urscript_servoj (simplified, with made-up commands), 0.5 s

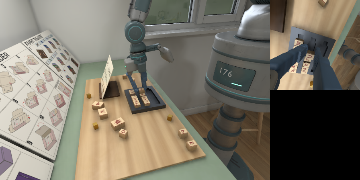R joints 29 52 110 -3 25 -98, 440 -231 52, -12 4 -99, -94 31 12, 23. Torso joints 299. Base. Camera 768 242 381, -44 -74 -51, -84 53 -4
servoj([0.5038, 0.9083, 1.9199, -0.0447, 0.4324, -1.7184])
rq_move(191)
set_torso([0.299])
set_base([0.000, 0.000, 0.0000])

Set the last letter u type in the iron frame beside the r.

servoj([0.4914, 0.9221, 1.9291, -0.0366, 0.3780, -1.7132])
rq_move(216)
set_base([0.000, 0.000, 0.0004])
